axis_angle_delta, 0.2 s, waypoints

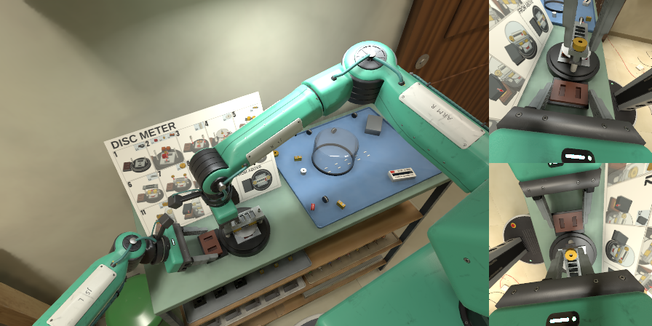R 474 152 101, 0 0 -100, 100 -4 0, 29. L 480 210 28, -7 -82 -57, -100 9 0, 72. Base. Camera 109 242 763, 59 -26 -76, -48 -87 -7

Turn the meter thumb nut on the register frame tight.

right position: 0.0 0.0 -0.1; rotation: 0.00 0.00 1.00 26.0
left position: 0.1 0.0 0.0; rotation: -0.15 0.08 0.99 0.4; gripper: 6.2
base: 0.0 0.0 0.0
